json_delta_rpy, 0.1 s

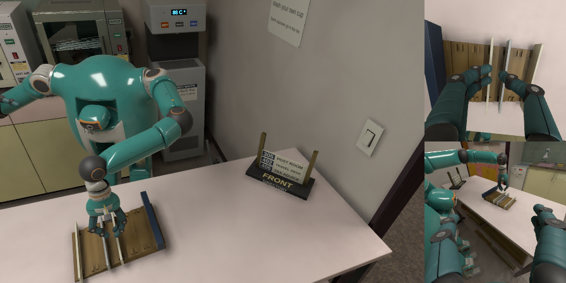R 276 -283 323, 41 86 -31, 91 -42 3, 126, tips 0 -75 146, 12 74 147, -12 74 147. L 579 179 107, 15 6 -99, 49 -87 2, 10, tips 0 14 145, 12 -14 146, -12 -13 146. Base. Camera 1062 475 842, -80 0 -61, -3 100 4

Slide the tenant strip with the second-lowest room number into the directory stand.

{"left": {"position": {"x": 4.1, "y": -22.6, "z": -4.8}, "rotation": {"roll": 0.3, "pitch": 2.7, "yaw": -0.6}}}
